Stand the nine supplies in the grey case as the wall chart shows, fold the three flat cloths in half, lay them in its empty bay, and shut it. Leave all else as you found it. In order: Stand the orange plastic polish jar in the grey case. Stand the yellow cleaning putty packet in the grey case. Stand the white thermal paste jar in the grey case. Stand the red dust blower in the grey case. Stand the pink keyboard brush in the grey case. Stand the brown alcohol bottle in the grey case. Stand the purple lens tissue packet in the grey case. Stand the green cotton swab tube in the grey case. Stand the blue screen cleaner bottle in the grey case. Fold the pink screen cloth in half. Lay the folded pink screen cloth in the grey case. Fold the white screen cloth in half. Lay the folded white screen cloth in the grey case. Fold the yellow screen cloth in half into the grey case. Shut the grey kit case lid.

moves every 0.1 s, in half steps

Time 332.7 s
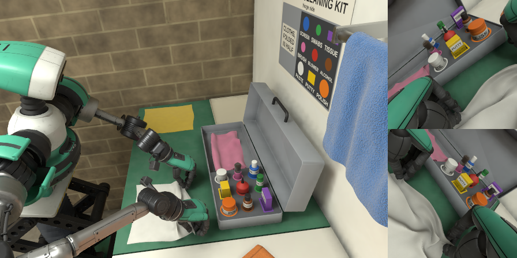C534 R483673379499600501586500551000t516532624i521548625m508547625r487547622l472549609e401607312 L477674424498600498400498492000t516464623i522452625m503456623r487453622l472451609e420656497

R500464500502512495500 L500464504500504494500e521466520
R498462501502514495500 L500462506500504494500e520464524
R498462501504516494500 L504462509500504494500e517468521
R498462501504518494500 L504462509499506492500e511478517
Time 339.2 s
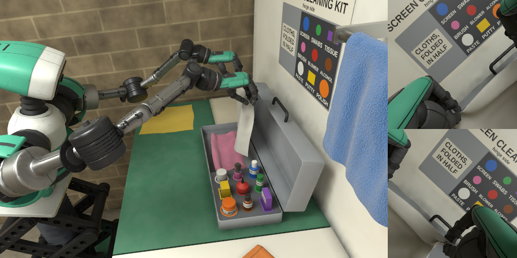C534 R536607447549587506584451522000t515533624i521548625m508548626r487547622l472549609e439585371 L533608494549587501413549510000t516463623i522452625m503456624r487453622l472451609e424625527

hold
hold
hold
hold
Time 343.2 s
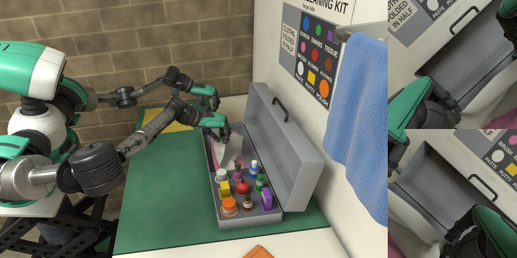C534 R511643446528596505593471522000t515532624i521548625m508547626r487547622l472549609e439593360 L507642493528596500405528509000t516463623i522452625m503456624r487453622l472451609e407640540

R473524496500500506500 L476522499500500504500e484500513
R475522497500500506500 L478520498500500506500
R480518497 L480516497
R485512500499500503500 L485514500
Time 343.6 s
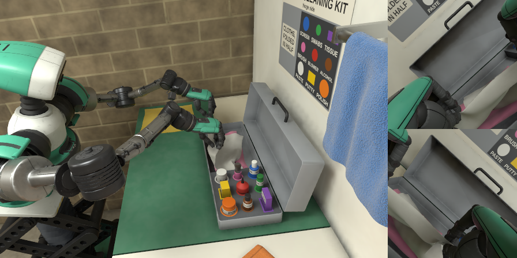C534 R506647445525597505594475522000t515532624i521548625m508547626r487547622l472549609e439594358 L502646492525597499404525509000t516463623i522452625m503456624r487453622l472451609e404640542

R489508500 L489510500501500502500
hold
R499502498
R499500498
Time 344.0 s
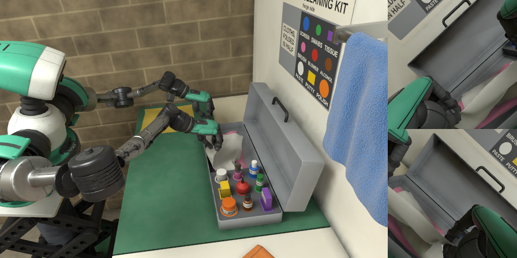C534 R505649445524597504594475522000t515532624i521548625m508547626r487547622l472549609e439595358 L501648492524597500403524509000t516463623i522452625m503456624r487453622l472451609e403641542

hold
hold
hold
R504492500 L503494501
R511488500 L507488502499500498500
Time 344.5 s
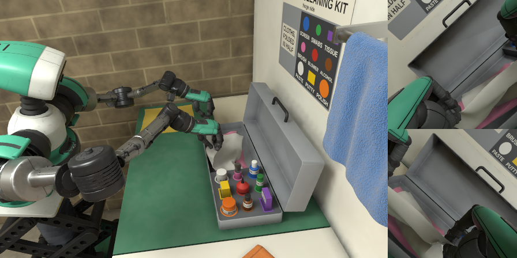C534 R505648445524597504594475522000t515532624i521548625m508547626r487547622l472549609e439595358 L502647492524597500403524509000t516463623i522452625m503456624r487453622l472451609e404640542

R515480500501500497500 L514480503499500496500
R520476501500500496500e498486507 L518476502500500496500
R527468502500500494500 L522468502500500496500
R531464503500500494500 L527464504500500494500
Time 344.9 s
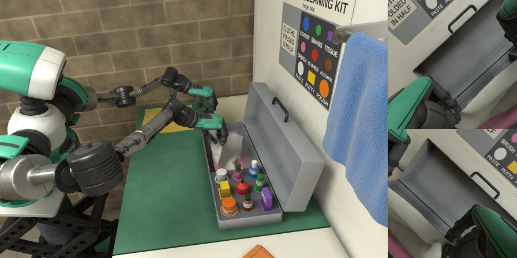C534 R509644445527596504594473522000t515532624i521548625m508547626r487547622l472549609e439592360 L505643492527596499404527509000t516463623i522452625m503456624r487453622l472451609e406639541

R531462503502500493500 L529462503500500494500
R533462502502500493500 L529462503502500493500
R533462502502500493500 L527462502501500491500
R533462502501500491500 L527462502501500491500
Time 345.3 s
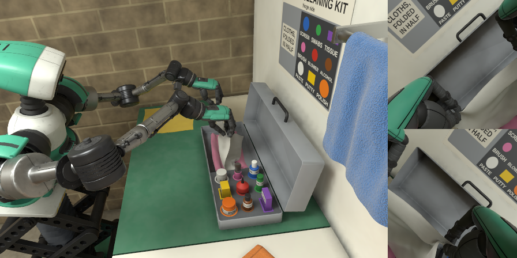C534 R517635446532595505592468522000t515532624i521548625m508547626r487547622l472549609e439591362 L512634493532595499406532509000t516463623i522452625m503456624r487453622l472451609e411637538

R533462502501500491500 L529462503501500491500
R533462502501500491500 L529462503501500491500
R533464502501500491500 L529462503499500492500
R535464501501500491500 L527462502501500491500
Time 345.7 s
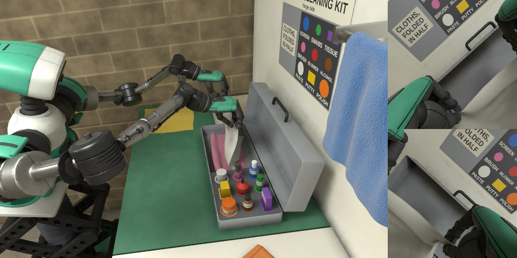C534 R523628447537593505590463522000t515532624i521548625m508547626r487547622l472549609e440589365 L518627494537593499407537509000t516463623i522452625m503456624r487453622l472451609e415634535

R535462501501500491500 L527462502501500491500
R533462502501500491500 L527460502501498491500
R530462501501500491500 L525460503501498491500
R530460501502500493500 L522460502501500491500
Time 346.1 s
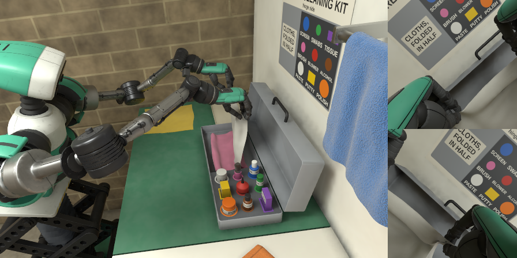C534 R531620447542590506588458522000t515532624i521548625m508548626r487547622l472549609e440588368 L524618494543590500410542509000t516463623i522452625m503456624r487453622l472451609e419631532

R529458502502500493500 L522458502502500493500
R529458502501500491500 L520456503502500493500
R531462503501500491500 L522458502502500493500
R533464502500500494500 L525462503499500492500
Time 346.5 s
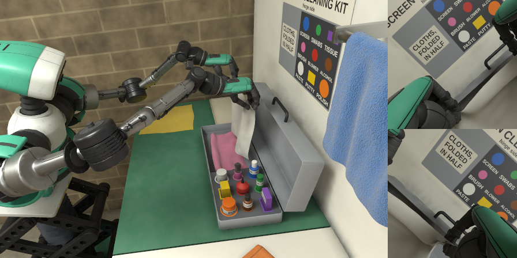C534 R538611448547588506586453522000t515532624i521548625m508548626r487547622l472549609e440587373 L529610494547588501412547509000t516463623i522452625m503456624r487453622l472451609e422626529

R533472502500500496500 L525470503500500494500
R530478501500500496500 L525476503500500496500
R524486501 L520484503
R517490500 L515488500
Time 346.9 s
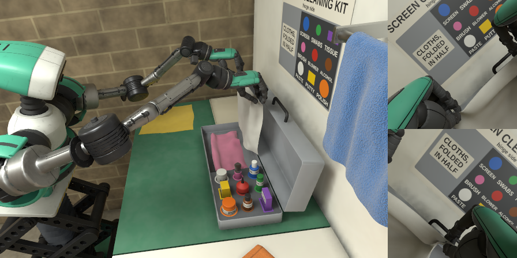C534 R544607448548587506585452522000t515532624i521548625m508548626r487547622l472549609e440587378 L534605495549587501413549509000t516463623i522452625m503456624r487453622l472451609e425623525

R510496498 L507496502
L503498501
hold
L498498501499500498500
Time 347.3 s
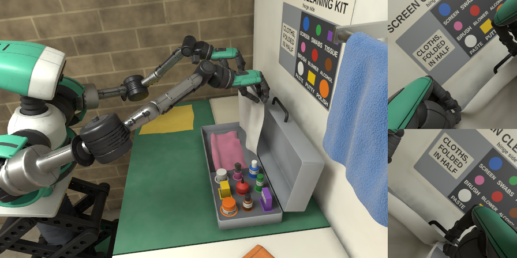C534 R545607448548587506585451522000t515532624i521548625m508548626r487547622l472549609e440588380 L535605495549587501413549509000t516463623i522452625m503456624r487453622l472451609e426622525

hold
hold
hold
hold
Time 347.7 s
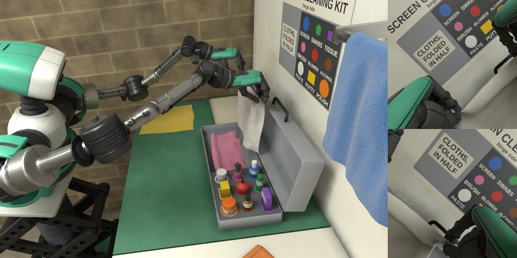C534 R545607448549587506585451522000t515532624i521548625m508548626r487547622l472549609e440588380 L535605495550587500413549509000t516463623i522452625m503456624r487453622l472451609e426623525

hold
hold
hold
hold
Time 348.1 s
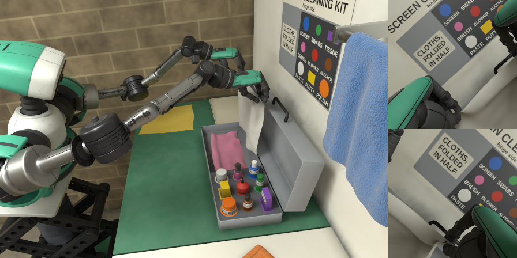C534 R545607448549587506585451522000t515532624i521548625m508548626r487547622l472549609e440588380 L535605495550587500413549509000t516463623i522452625m503456624r487453622l472451609e426623525

hold
hold
hold
hold
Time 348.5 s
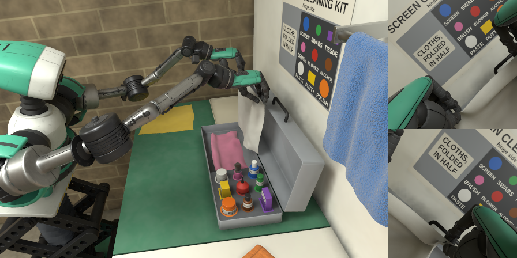C534 R545607448549587506585451522000t515532624i521548625m508548626r487547622l472549609e440588380 L535605495550587500413549509000t516463623i522452625m503456624r487453622l472451609e426623525

hold
hold
hold
hold
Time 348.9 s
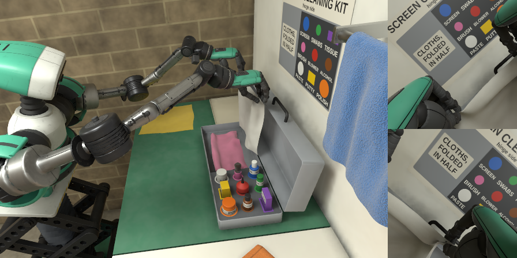C534 R545607448549587506585451522000t515532624i521548625m508548626r487547622l472549609e440588380 L535605495550587500413549509000t516463623i522452625m503456624r487453622l472451609e426623525

hold
hold
hold
hold
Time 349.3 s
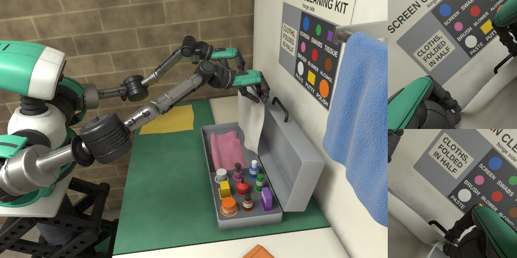C534 R545607448549587506585451522000t515533624i521548625m508548626r487547622l472549609e440588380 L535605495550587500413549509000t516463623i522452625m503456624r487453622l472451609e426623525

hold
hold
hold
hold
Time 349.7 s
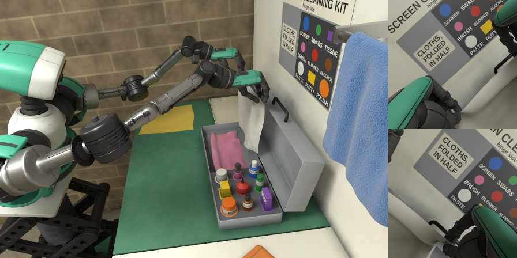C534 R545607448549587506585451522000t515532624i521548625m508548626r487547622l472549609e440588380 L535605495550587500413549509000t516463623i522452625m503456624r487453622l472451609e426623525

hold
hold
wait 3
R497502499 L500502500
R496508500 L500508500
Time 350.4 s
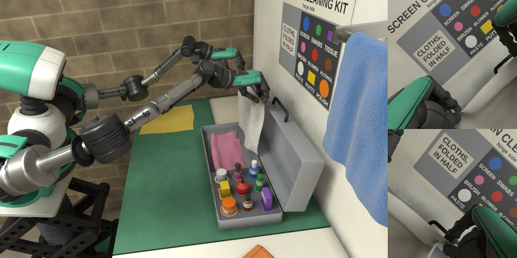C534 R544607448549587506585451522000t515532624i521548625m508548626r487547622l472549609e440588380 L535605495550587500414549509000t516463623i522452625m503456624r487453622l472451609e426623525

R495514498499500498500 L500514500502500499500
R493518498 L498518501
R490520497 L498522501
R488524498 L498524501
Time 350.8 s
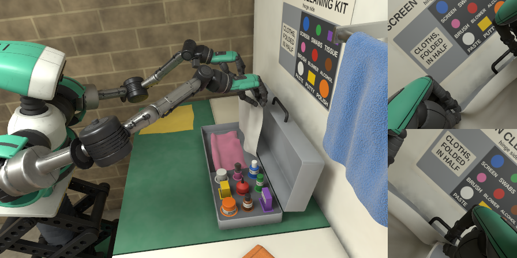C534 R543611448549587506584451522000t515533624i521548625m508548626r487547622l472549609e441589377 L535609495550587501414550509000t516463623i522452625m503456624r487453622l472451609e425625526

R488528498 L496524500501500502500e491508510
R488528498 L494524500
R488526498501500502500 L491522499500500504500
R487524499 L487522499
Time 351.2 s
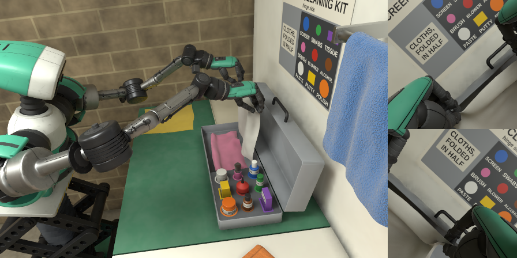C534 R541617448549587506584451522000t515533624i521548625m508548626r487547622l472549609e441590374 L534614495548587501413548509000t516463623i522452625m503456624r487453622l472451609e423627527

R484524498500500504500 L483518500500500504500
R481520497500500504500 L481516501500500504500
R480516497500500504500 L480514499500500504500
R475516497500500504500 L478516498500500506500
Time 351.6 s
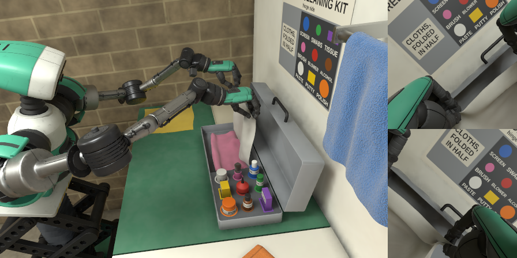C534 R537621448547588506586453522000t515532624i521548625m508548626r487547622l472549609e441590372 L531618494546589501411546509000t516463623i522452625m503456624r487453622l472451609e421629529

R475516497500500504500 L478516500
R477516496500500504500 L480516499500502504500
R478518498498500507500 L480520499498500505500
R478518498 L480518499500500506500
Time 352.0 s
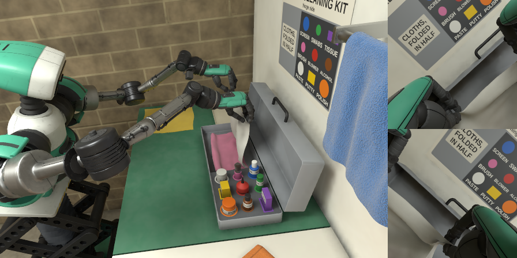C534 R532625447544590506587456522000t515532624i521548625m508548626r487547622l472549609e441591369 L526622494543590500410543509000t516463623i522452625m503456624r487453622l472451609e419631531

R478518498500500504500 L480518499500500506500
R477518496500500504500 L482518498
R477518496500500506500 L482518498500500504500
R478518498500500506500 L480518499500500504500
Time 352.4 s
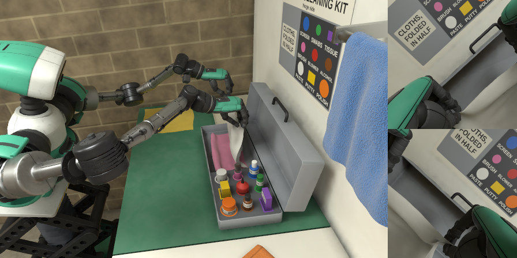C534 R528629447541591506589459522000t515532624i521548625m508548626r487547622l472549609e440591366 L522626494540592501409540509000t516463623i522452625m503456624r487453622l472451609e417633533

R480518497498500507500 L480518499500500506500
R480518497498500505500 L480518499500500506500
R478518498500500504500 L482518498498500505500
R478518498500500504500 L482518498498500505500
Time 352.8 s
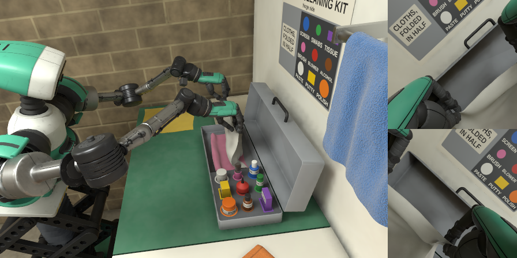C534 R523633447538593505590462522000t515532624i521548625m508548626r487547622l472549609e440592364 L518630493536593500407536509000t516463623i522452625m503456624r487453622l472451609e415635535

R478518498500500506500 L481518501500500506500
R480518497498500507500 L480518499
R480520497498500507500 L480518499500500504500
R478520498 L482516498500500504500
